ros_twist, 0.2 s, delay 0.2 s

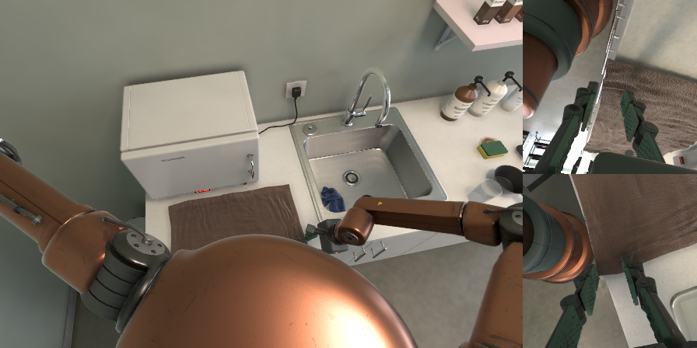R 359 -1 974, -6 33 -94, 84 52 13, 36. L 78 367 970, 32 -38 -87, 80 60 3, 36. Camera 41 28 1951, 45 21 -87, 43 -90 0

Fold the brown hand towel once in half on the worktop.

right_twist: {linear: {x: -0.011, y: 0.004, z: -0.003}, angular: {x: -0.09, y: -0.02, z: 0.06}}
right_gripper: {position: 0.036}
left_twist: {linear: {x: 0.000, y: 0.000, z: 0.000}, angular: {x: 0.00, y: 0.00, z: 0.00}}
left_gripper: {position: 0.036}
